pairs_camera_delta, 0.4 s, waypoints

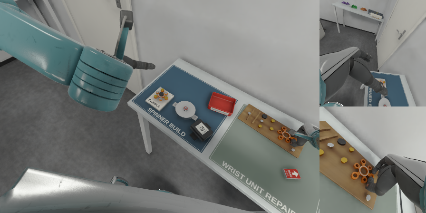R 556 138 652, 0 55 83, 68 -61 41, 5, tips 18 31 107, 18 59 108, 6 43 67. L -75 -110 420, 48 -22 85, 87 17 -46, 96, tips 15 12 123, 21 -106 124, 4 -106 125. Base. Camera 626, 0 -55 -83

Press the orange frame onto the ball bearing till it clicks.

R: position x=-8 y=-22 z=-29 rotation rx=-0.1 ry=-0.3 rz=-0.4 grip=-5 thumb thumb_x=+1 thumb_y=+1 thumb_z=-2 index index_x=+1 index_y=-4 index_z=-2 middle middle_x=+0 middle_y=+1 middle_z=-4 | L: position x=+0 y=+0 z=+0 | base forward=+0 left=+0 turn_left=+0.0
